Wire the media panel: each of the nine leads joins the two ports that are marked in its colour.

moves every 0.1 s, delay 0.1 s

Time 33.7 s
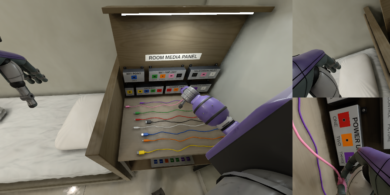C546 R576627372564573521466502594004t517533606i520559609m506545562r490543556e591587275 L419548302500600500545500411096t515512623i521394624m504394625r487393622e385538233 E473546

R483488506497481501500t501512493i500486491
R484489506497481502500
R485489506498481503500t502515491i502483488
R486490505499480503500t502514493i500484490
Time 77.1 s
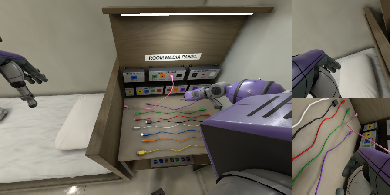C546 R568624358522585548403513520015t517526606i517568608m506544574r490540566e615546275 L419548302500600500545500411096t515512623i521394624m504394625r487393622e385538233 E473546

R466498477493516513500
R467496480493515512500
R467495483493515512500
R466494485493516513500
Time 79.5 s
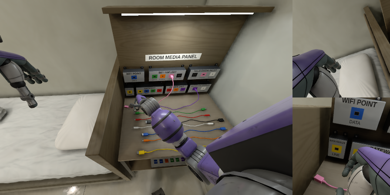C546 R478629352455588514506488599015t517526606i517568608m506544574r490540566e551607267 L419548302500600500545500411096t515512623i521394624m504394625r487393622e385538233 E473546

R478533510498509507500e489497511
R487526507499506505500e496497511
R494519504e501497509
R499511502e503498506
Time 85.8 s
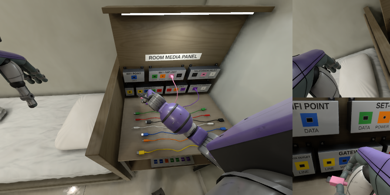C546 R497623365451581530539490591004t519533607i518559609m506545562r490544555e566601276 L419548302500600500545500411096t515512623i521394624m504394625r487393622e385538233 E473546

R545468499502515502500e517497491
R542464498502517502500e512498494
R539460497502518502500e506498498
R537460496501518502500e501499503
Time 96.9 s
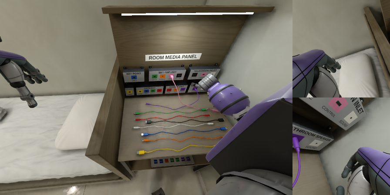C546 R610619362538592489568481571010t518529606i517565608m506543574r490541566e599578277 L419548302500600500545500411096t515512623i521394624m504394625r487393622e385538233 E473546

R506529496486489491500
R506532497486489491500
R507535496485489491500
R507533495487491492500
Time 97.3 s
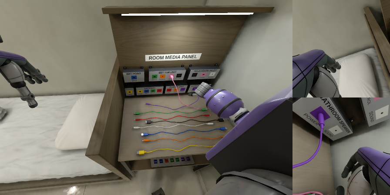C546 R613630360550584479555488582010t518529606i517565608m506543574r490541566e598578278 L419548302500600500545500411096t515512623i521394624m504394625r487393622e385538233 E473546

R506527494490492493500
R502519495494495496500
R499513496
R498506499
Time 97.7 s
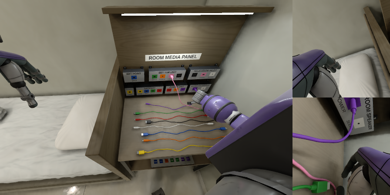C546 R615640358559576473547495588010t518529606i517565608m506543574r490541566e595581279 L419548302500600500545500411096t515512623i521394624m504394625r487393622e385538233 E473546

hold
hold
hold
R506504498t500501499i500498499
R512508497t500504498i501495498m500500499r500500499
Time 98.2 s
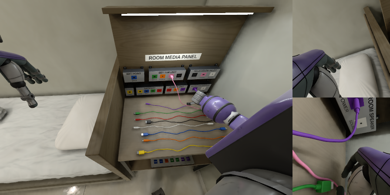C546 R615641358559577474547495588010t518529606i517565608m506543574r490541566e595581279 L419548302500600500545500411096t515512623i521394624m504394625r487393622e385538233 E473546

R511512498t500501499i500498499m500501500r500500501
R505512499t501505499i501496499m500500498r500500499
R500509500t500499501i500502501m500500501r500500501
hold
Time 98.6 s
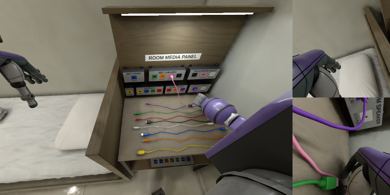C546 R618645357559576474547494588005t517533605i518561607m506543573r490541565e594582279 L419548302500600500545500411096t515512623i521394624m504394625r487393622e385538233 E473546

R500503500t501497502
Ri499502501
Rt501500502i499499501
Rt501503501i500496501
R500504499
Rt501504500i500495500
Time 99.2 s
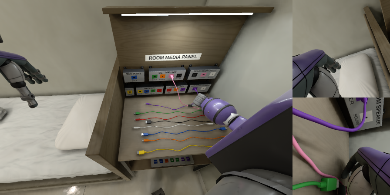C546 R619645357559577474547494588005t516533606i518562608m506543574r490541566e594582279 L419548302500600500545500411096t515512623i521394624m504394625r487393622e386539233 E473546

Ri500495500
hold
Ri501495500
Rt501502501i501495500
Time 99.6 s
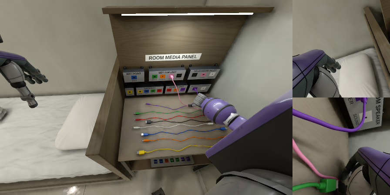C546 R619645358559577474547494588000t517536606i518559608m506543574r490541566e594582279 L419548302500600500545500411096t515512623i521394624m504394625r487393622e385539233 E473546

hold
Rt500502500i500495500
Rt500502500i500495500
hold
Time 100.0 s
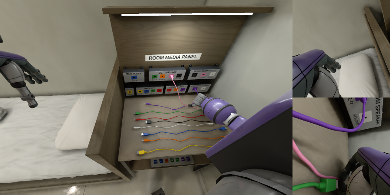C546 R619645358559577474547494588000t517538606i519555608m506543574r490541566e594582279 L419548302500600500545500411096t515512623i521394624m504394625r487393622e385539233 E473546

Rt501503500i501495500
Rt501504500
hold
Rt500504500i500495499
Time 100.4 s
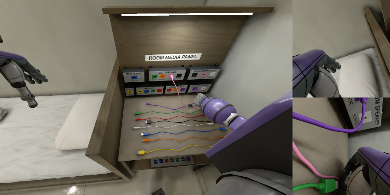C546 R619645358559577474547494588000t517540607i519554608m506543574r490541566e594582279 L419548302500600500545500411096t515512623i521394624m504394625r487393622e385538233 E473546

Rt501505497i501494497
Rt503517489i504483489m500500497r500500497
Rt505526478i506475478
Rt506529475i507473475m500500497r500500497
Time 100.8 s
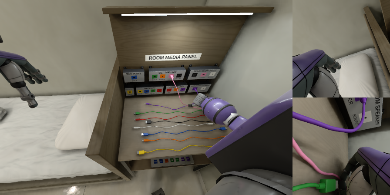C546 R619645358559577474547494588000t517541606i519554608m507543573r490541565e594582279 L419548302500600500545500411096t515512623i521394624m504394625r487393622e385539233 E473546

Rt506528475m500500497r500500497
Rm500500497
Ri507473477m500500497r500500497
Rm500500497r500501497
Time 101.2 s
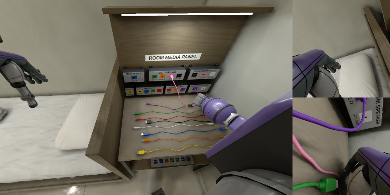C546 R619645358559577474547494588000t517542606i519554607m507543569r490541561e594582279 L419548302500600500545500411096t515512623i521394624m504394625r487393622e385538233 E473546

Rm500500497
R499504498m500500497r500501497
R496500498m500500497
R490496498r500501498
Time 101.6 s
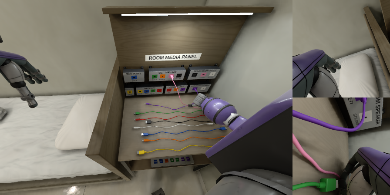C546 R619645357559577474547494588000t517542606i519554607m507544565r490542558e594582279 L419548302500600500545500411096t515512623i521394624m504394625r487393622e385538233 E473546

R481495500i507472476m500501498
R474496502t505525479i506475480r500501498
R470499503t504521483i505477483m500501498r500501498
R469501503t503518487i504481487m500501497r500501498
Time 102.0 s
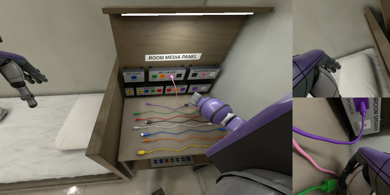C546 R609643358559577474547494588000t517542606i519554608m507545563r490543555e591584280 L419548302500600500545500411096t515512623i521394624m504394625r487393622e385538233 E473546

R471503502t502514490i503484490m500501498r500501499e488507507
R474503502m500501500
R479503501m500500501r500500501
R483502501
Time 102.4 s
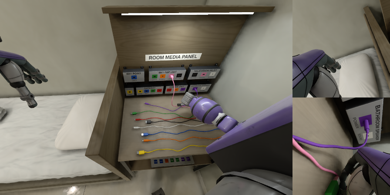C546 R599644358559577474547495588000t518541607i519554608m507546561r490544554e588586282 L419548302500600500545500411096t515512623i521394624m504394625r487393622e385538233 E473546

R491501501
Rm500500501
hold
hold
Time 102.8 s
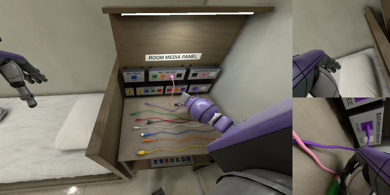C546 R595644358559577474547495588000t518541607i519554608m507545562r490544555e585588283 L419548302500600500545500411096t515512623i521394624m504394625r487393622e385538233 E473546

Rt502513491i503487491m500500501r500499501
Rt501504496i501496496m500499505r500498504
Rt500492500i499508499m500498510r500498506
Rt500488500i499512500m500499506r500496508
Rt500486501i498513500m499500506r500498507
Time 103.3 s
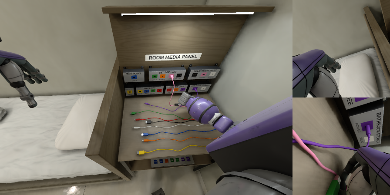C546 R596644358559577474547495588000t518538606i519557607m507543569r490541560e585588282 L419548302500600500545500411096t515512623i521394624m504394625r487393622e385538233 E473546

Rt500492500i499507500m499500504
Rt500496500i499502500
Rt500498500
Rt500500501i500499500
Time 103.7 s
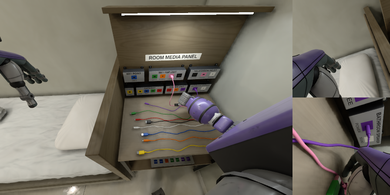C546 R596644358559577474547495588013t517527606i517567607m506543574r490540566e585588282 L419548302500600500545500411096t515512623i521394624m504394625r487393622e385538233 E473546

Rt500501500i500499500
R500496500
R500489500
R500481500
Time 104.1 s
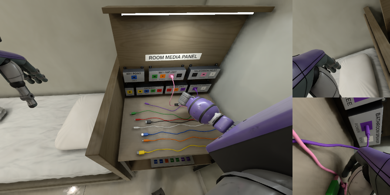C546 R596643358559577474547495588012t517528606i517566608m506543574r490540566e585587282 L419548302500600500545500411096t515512623i521394624m504394625r487393622e385538233 E473546

R500473500
R500476500
R500486500i500499500
hold
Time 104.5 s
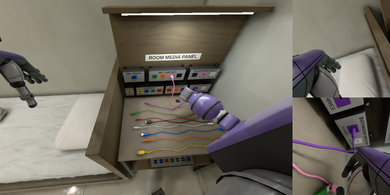C546 R595634358559577474546494588012t517528606i517566608m506543574r490540566e589585282 L419548302500600500545500411096t515512623i521394624m504394625r487393622e385538233 E473546

hold
hold
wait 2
R501505498500494500500t500498500i500502500
R501511495499487499500
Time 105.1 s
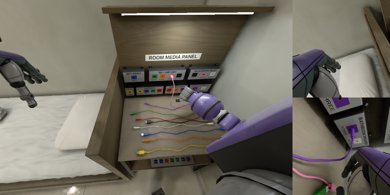C546 R595634358559577474546495588012t517528606i517566608m506543574r490540566e589584282 L419548302500600500545500411096t515512623i521394624m504394625r487393622e385538233 E473546

R503513493499483498500
R504511493499483498500t500499500
R506510495499485497500
R506510496499487497500
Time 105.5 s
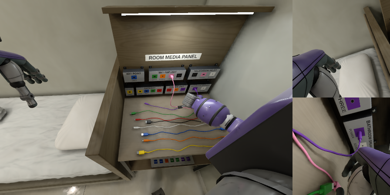C546 R597638357565575485528495596014t517526606i517568608m506543574r490540566e595582277 L419548302500600500545500411096t515512623i521394624m504394625r487393622e385538233 E473546

R504507498500492498500
hold
hold
hold
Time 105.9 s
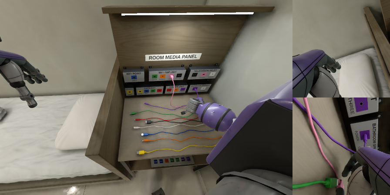C546 R599641356568573493515495599015t517526606i517568608m506543574r490540566e598580274 L419548302500600500545500411096t515512623i521394624m504394625r487393622e385538233 E473546

hold
R508499504500499500500
R515499507500498500500
R516504505
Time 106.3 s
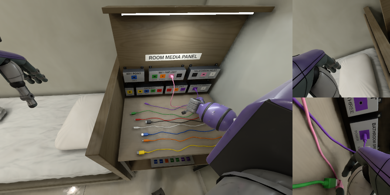C546 R600641357568573494515495599015t517526606i517568608m506543574r490540566e599580274 L419548302500600500545500411096t515512623i521394624m504394625r487393622e385538233 E473546

R511510501500499500500e502497501
R505511499
R501508500
hold
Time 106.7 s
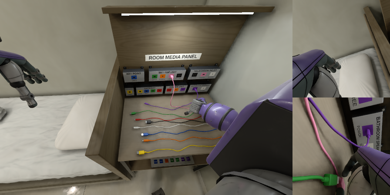C546 R604644358568573495513495599015t517526606i517568608m506543574r490540566e600579274 L419548302500600500545500411096t515512623i521394624m504394625r487393622e385538233 E473546

hold
R500501500
hold
Rt501502501i500497500
Rt501504501i500495500
R500501500i500495500
Rt501504500i501495500
